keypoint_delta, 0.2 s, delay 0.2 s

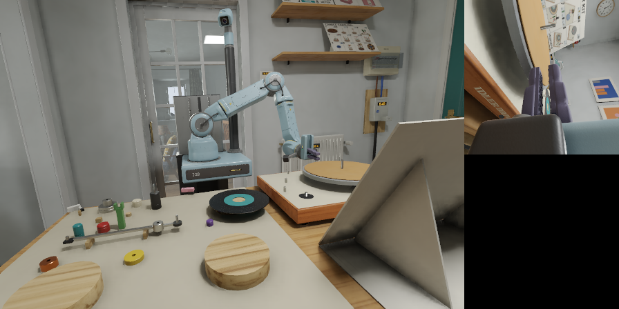R 324 187 825, 21 6 -98, 1 -100 -6, 8. Base. Camera 287, -1 19 98, 100 5 0

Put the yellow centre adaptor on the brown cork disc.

R500474500500504500500495500 B500500500
